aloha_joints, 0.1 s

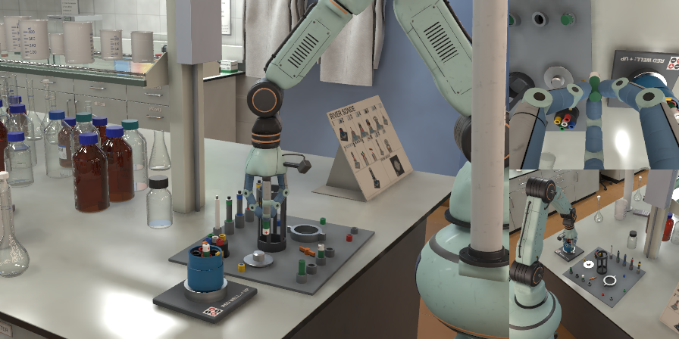R joints -24 23 116 -4 38 -36, 393 176 974, -1 -1 -100, 44 90 -1, 9, tips 0 -12 146, 12 7 146, -10 6 146. Torso joints 313. Base. Camera -303 1311 1446, 52 -81 -27, -84 -54 1
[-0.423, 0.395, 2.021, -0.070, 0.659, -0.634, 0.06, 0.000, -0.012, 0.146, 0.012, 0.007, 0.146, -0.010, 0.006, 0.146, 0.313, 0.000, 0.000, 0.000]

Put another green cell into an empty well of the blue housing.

[-0.489, 0.454, 1.865, -0.066, 0.759, -0.576, 0.00, 0.000, -0.003, 0.141, 0.000, 0.000, 0.139, 0.001, -0.001, 0.139, 0.313, 0.000, 0.000, 0.000]
